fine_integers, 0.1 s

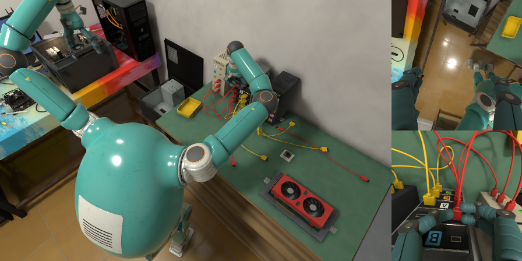R 640 -193 940, 16 -7 -99, 22 97 -3, 9, tips 0 -13 130, 12 13 130, -12 14 131. L 326 390 1221, 0 0 -100, 0 -100 0, 126, tips 0 75 145, 12 -74 147, -12 -74 147. Base. Camera -249 -402 1722, 55 28 -79, 41 -91 -4
64031,-19332,93983,3267,29588,-726,929,0,-1336,12956,1151,1256,12997,-1152,1351,13122,32603,38978,122134,31406,8,51,12610,0,7514,14544,1151,-7407,14654,-1151,-7407,14654,0,0,0

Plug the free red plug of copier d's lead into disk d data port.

64546,-19592,93883,3351,29502,-691,0,0,-112,12150,1151,312,12539,-1152,177,12460,32889,38917,122073,31413,7,6,12610,0,7514,14544,1152,-7407,14654,-1151,-7407,14654,-5,1,0
